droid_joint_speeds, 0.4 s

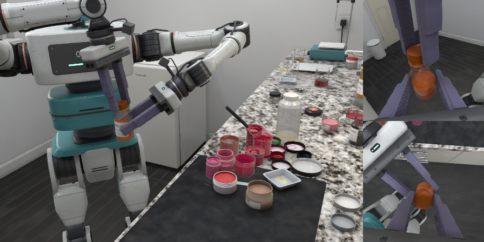R joints 115 8 -87 92 -66 87 -135, 378 69 201, 4 14 -99, 65 -75 -8, 38. L joints 108 67 -117 121 -30 39 -72, 380 73 133, 0 -88 -48, -100 0 0, 49. Torso joints 371. Camera 1251 -31 508, -88 28 -39, 31 95 -3

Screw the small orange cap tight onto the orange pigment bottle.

[0.00, -0.08, -0.02, -0.10, 0.01, 0.03, -0.02, 0.75, 0.00, 0.00, 0.00, 0.00, 0.00, 0.00, 0.00, 0.68, 0.000]
